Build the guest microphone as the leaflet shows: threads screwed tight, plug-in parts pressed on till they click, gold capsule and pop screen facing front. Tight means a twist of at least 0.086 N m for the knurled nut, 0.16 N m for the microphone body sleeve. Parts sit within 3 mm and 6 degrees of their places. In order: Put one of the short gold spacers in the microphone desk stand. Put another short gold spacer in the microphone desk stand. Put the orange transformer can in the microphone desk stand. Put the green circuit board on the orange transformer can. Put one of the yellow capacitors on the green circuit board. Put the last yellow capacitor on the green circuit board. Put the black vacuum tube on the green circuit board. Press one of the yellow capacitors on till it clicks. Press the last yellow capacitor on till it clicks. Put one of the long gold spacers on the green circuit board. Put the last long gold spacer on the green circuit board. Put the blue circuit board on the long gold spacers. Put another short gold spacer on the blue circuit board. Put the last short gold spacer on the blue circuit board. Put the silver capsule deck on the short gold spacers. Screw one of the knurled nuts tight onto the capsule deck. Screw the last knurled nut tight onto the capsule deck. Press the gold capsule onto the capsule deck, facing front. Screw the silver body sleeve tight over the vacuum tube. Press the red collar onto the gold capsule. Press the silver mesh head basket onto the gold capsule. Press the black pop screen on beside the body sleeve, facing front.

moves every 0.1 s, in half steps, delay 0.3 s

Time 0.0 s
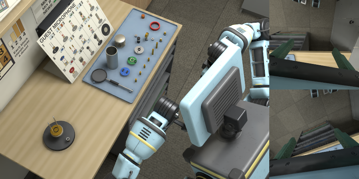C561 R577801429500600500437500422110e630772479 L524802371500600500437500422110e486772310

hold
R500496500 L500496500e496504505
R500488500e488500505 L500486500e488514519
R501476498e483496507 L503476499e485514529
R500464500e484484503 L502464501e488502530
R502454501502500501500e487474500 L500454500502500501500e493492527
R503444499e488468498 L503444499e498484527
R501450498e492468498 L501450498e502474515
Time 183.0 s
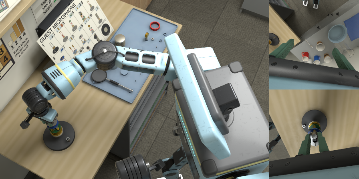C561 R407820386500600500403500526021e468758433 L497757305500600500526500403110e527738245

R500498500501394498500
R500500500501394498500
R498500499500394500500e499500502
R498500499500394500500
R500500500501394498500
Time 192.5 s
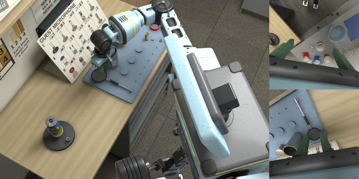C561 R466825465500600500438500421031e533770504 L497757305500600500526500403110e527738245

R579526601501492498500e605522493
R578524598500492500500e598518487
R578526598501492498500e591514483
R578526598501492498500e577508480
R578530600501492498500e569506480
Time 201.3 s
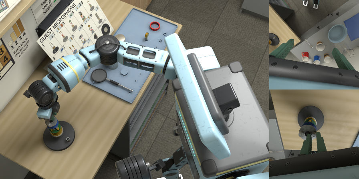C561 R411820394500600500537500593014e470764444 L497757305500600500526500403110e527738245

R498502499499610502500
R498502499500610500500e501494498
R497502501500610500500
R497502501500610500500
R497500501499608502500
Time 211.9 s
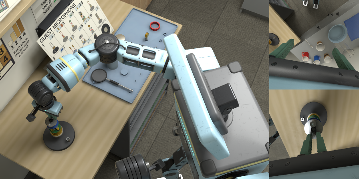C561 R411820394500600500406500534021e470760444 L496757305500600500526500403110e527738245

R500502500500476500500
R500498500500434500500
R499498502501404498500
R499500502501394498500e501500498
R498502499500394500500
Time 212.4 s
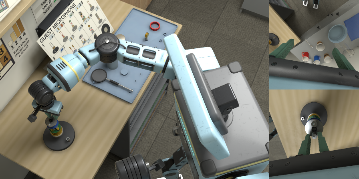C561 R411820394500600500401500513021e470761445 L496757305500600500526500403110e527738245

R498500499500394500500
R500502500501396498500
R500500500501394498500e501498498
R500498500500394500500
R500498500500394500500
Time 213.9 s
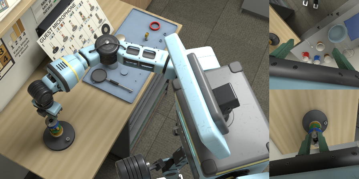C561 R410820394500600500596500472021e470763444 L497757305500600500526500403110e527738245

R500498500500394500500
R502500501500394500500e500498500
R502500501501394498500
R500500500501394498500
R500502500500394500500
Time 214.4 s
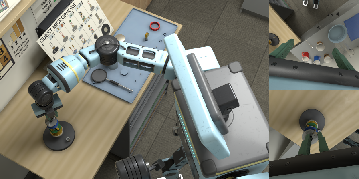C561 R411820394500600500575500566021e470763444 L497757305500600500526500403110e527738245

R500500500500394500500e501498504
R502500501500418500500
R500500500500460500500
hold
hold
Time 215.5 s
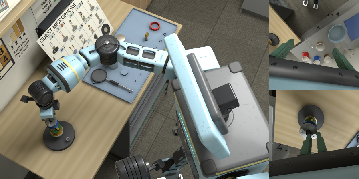C561 R411820394500600500488500599014e470763444 L497757305500600500526500403110e527738245

R501500498500544500500
R501500498500590500500
R501500498500606500500e501496498
R501500498499606502500
R499500497499606502500
R499500497500606500500e499496497
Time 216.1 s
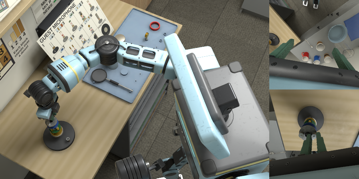C561 R411820394500600500539500592014e470763444 L497757305500600500526500403110e527738245

R499498497500606500500
R498498499499606502500
R498498499499606502500
R498498499499608502500e501494498
R498498499499608502500
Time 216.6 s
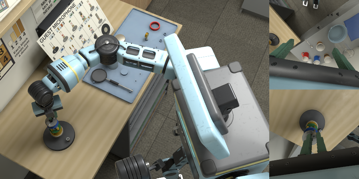C561 R411820394500600500598500517014e470763444 L497757305500600500526500403110e527738245

R498498499499606502500
R498498499499606502500e502496501
R497498501499606502500
R497498501499606502500
R499498502501606503500e499494502
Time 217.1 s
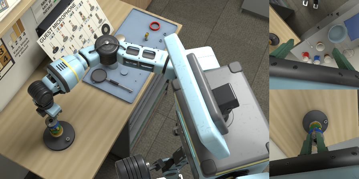C561 R411820394501600500568500426014e470762444 L497757305500600500526500403110e527738245

R499498502501606503500
R499498502499606502500
R499498502500608500500e500496500
R499498502500608500500
R500498500502606501500
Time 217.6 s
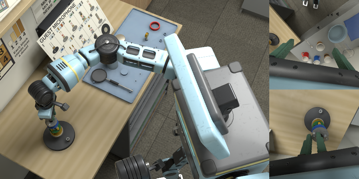C561 R411820394500600500475500403014e470762444 L497757304500600500526500403110e527738245

R500498500501606503500e502494501
R500498500499606502500
R500498500500606500500
R502498501500606500500e501494498
R500498500499598502500
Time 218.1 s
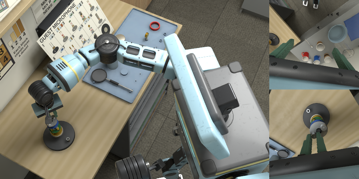C561 R411820394500600500405500468014e470761444 L497757305500600500526500403110e527738245

R500498500500562500500
hold
hold
R502498501500500500500
hold
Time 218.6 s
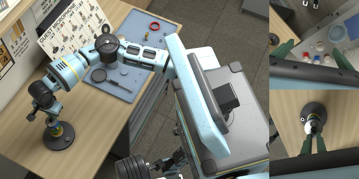C561 R411820394500600500406500534014e470761444 L497757305500600500526500403110e527738245

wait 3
R500498500500500500510
R500498500500500500507
hold
hold
R500502500500476500500
R500500500500434500500
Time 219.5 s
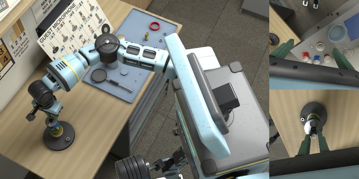C561 R411820394500600500406500535021e470761444 L497757305500600500526500403110e527738245

R500498500500404500500e499498502
R500498500500396500500
R499500502500394500500
R499500502500394500500e500500500
R500500500501394498500
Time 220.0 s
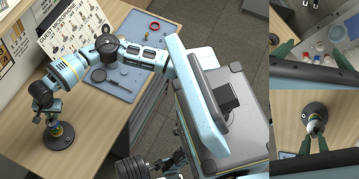C561 R411820394500600500401500483021e470761444 L496757305501600500526500403110e527738245

R498498499500392500500
R500502500500394500500
R500500500500394500500e499498497
R498498499501394498500
R498498499500394500500
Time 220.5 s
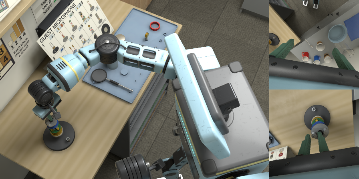C561 R411820394500600500460499408021e470762445 L497757305500600500526500403110e527738245

R500502500500394500500
R500500500502394501500e498498499
R500500500502392501500
R501500498501394498500
R501500498501394498500
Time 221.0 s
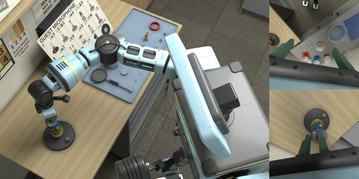C561 R410820394500600500555500417021e470762444 L496757305500600500526500403110e527738245

R501500498500394500500e500498500
R500500500500394500500
R500498500500394500500
R503502499501394498500
R500500500501394498500e500496500
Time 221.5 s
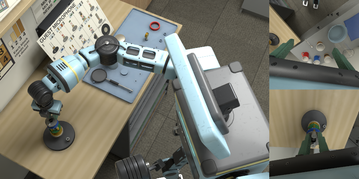C561 R410820394500600500600500501021e470763444 L497757305500600500526500403110e527738245

R500500500500392500500
R500498500500392500500
R502498501500394500500
R502500501500394500500e500498500
R500500500501418498500
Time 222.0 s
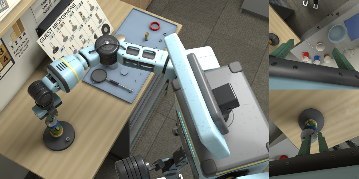C561 R411820394500600500553500585021e470763444 L496757305500600500526500403110e527738245

R500498500500460500500
hold
hold
R497500501500500500479
hold
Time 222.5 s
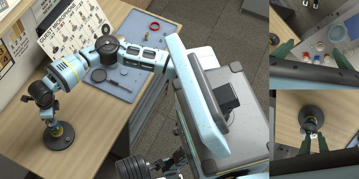C561 R411820394500600500488500599021e470763444 L497757305500600500526500403110e527738245

hold
hold
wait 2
R501500498500542500500
R501500498500584500500
R499500497500600500500e498496499
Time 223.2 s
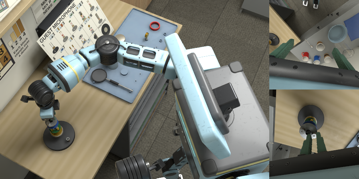C561 R411820394500600500488500599014e470763444 L497757305500600500526500403110e527738245

R499500497499600502500
R498500499499600502500
R498500499499600502500
R498500499500600500500e501494496
R498500499500600500500
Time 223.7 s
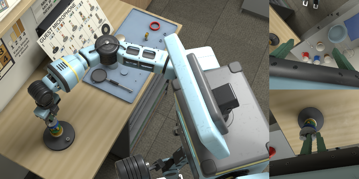C561 R411820394500600500561500579014e470763444 L497757305500600500526500403110e527738245

R498500499499600502500
R498500499499600502500
R497500501499600502500e500494500
R497500501500600500500
R497500501500600500500
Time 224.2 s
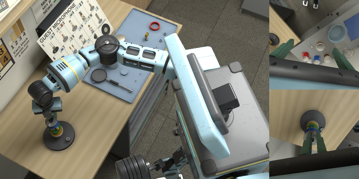C561 R411820394500600500600500497014e470763444 L497757305500600500526500403110e527738245

R497500501499600502500
R499500502499600502500e501494503
R499500502499596502500
R499500502500582500500
R499500502500564500500
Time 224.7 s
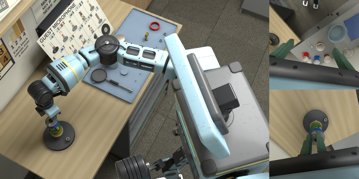C561 R411820394500600500557500418014e470762444 L497757305500600500526500403110e527738245

R499500502502556501500
R499500502502552501500e500492500
R499500502500540500500
R499500502500526500500
R499500502500520500500
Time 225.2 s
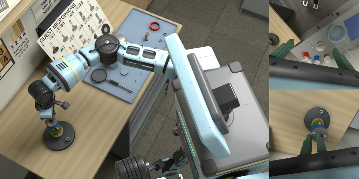C561 R411820394500600500493500400014e470762444 L497757305500600500526500403110e527738245

R499500502500520500500
R499500502500518500500
R500500500500518500500
R500500500502518501500
R500500500502518501500
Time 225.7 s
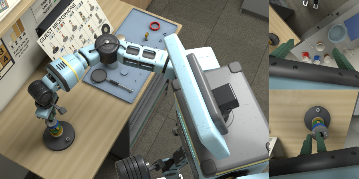C561 R410820394500600500470500405014e470762444 L497757305500600500526500403110e527738245

R502500501500518500500
R502500501500518500500
R500500500500518500500
R500506500500520500500
R500506500500528500500
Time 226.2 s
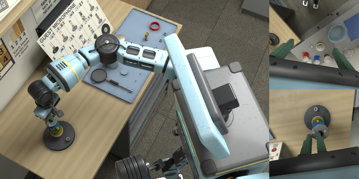C561 R411820394500600500454500411011e470761444 L497757305500600500526500403110e527738245

R498502499500498500500
hold
hold
R498502499500498500500
hold
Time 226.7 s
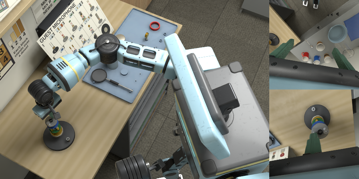C561 R411819394500600500446500416000e470762444 L497757305501600500526500403110e527738245

R498502499500500500521
hold
hold
R500498500
R500498500500496500500
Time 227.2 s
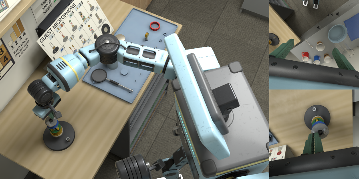C561 R410819394500600500446500416019e470762444 L497757305500600500526500403110e527738245

R500500500500470500500
R500502500500440500500
R500502500500426500500
R500502500500424500500e500498500
R500502500500422500500
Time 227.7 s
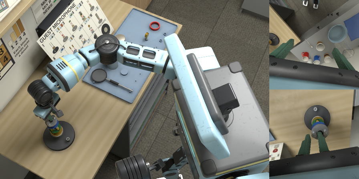C561 R410819394500600500467500406021e470762444 L497757305500600500526500403110e527738245

R500502500500426500500
R500504500501452498500
hold
hold
R500500500500500500479
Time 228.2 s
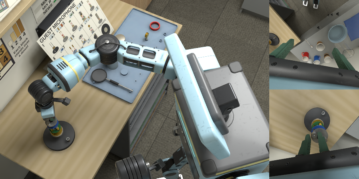C561 R410820394500600500530500405021e470763444 L497757305500600500526500403110e527738245

hold
hold
hold
hold
hold
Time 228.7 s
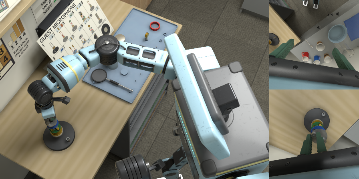C561 R410820394500600500531500405014e470763444 L497757304500600500526500403110e527738245

R499500502500522500500
R499500502500544500500
R499500502502552501500e500492500
R499500502502550501500
R500500500500538500500
R502500501500526500500
R502500501500518500500
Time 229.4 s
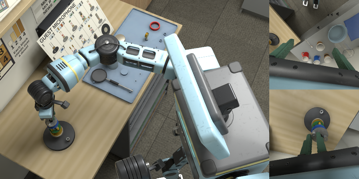C561 R410820394500600500497500400014e470762444 L497757304500600500526500403110e527738245

R502500501500516500500
R502500501500518500500
R502500501500520500500
R502500501500530500500
R503500499500544500500
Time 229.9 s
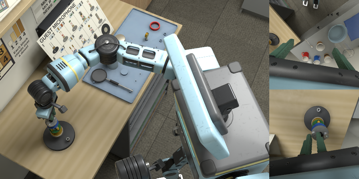C561 R410820394500600500477499403014e470762445 L496757305500600500526500403110e527738245

R502500501500550500500e501494498
R502500501500550500500
R500500500500538500500
R500500500500524500500
R500500500500518500500
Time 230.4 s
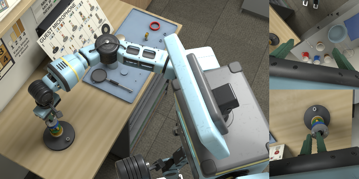C561 R410820394500600500442499418014e470762445 L497757305500600500526500403110e527738245

R500500500500518500500
R500500500500518500500
R500500500500518500500
R501500498500530500500
R501500498500540500500
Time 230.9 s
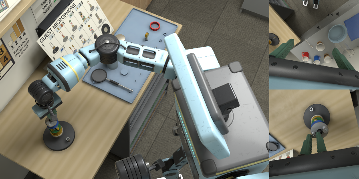C561 R410820394500600500427500431014e470762444 L497757305500600500526500403110e527738245

R501500498500528500500
R500500500500512500500
hold
hold
hold
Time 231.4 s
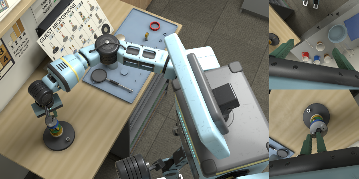C561 R411820394500600500413500450014e470762444 L497757305500600500526500403110e527738245

hold
hold
R500502500
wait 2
R500502500500520500500
R500502500500538500500e500494500
R500502500500546500500
R501502498500546500500
R501502498500548500500
R501502498499548502500
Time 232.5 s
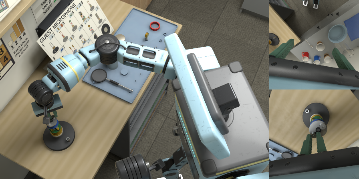C561 R411820394500600500406500467014e470762444 L497757305500600500526500403110e527738245

R499502497499548502500
R499502497498544499500e501494498
R499502497498534499500
R500500500502484501500
hold
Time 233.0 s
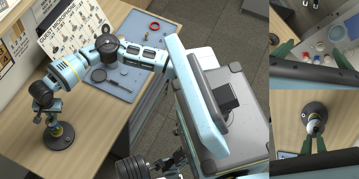C561 R411820394500600500400500509014e470761444 L497757305500600500526500403110e527738245

hold
hold
hold
R500500500498500499510
R500500500498500499507
hold
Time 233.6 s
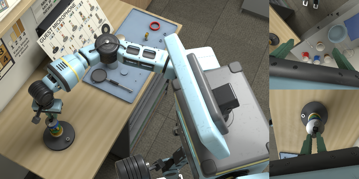C561 R411820394499600501400499506014e470761444 L497757305500600500526500403110e527738245

hold
R500500500500478500500
R500502500500440500500
R500502500502412501500
R500502500503404499500
